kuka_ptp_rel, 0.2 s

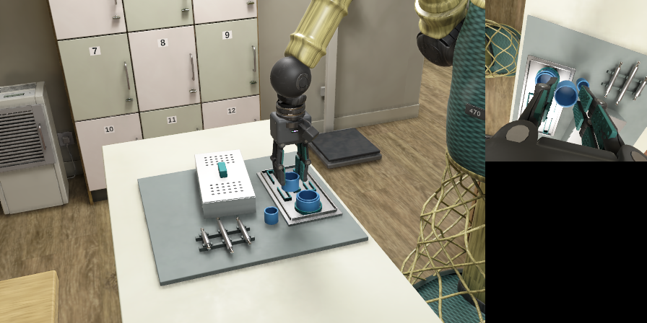R joints 148 -10 5 110 9 -37 -72, 693 -111 138, 0 0 -100, 96 -27 0, 39. Torso joints 625. Base. Camera 1325 762 763, -44 -76 -48, -85 52 -4

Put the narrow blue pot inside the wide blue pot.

PTP_REL {A1 1.41, A2 -0.37, A3 0.88, A4 4.69, A5 1.05, A6 3.30, A7 -0.38}
GRIP(36.8)
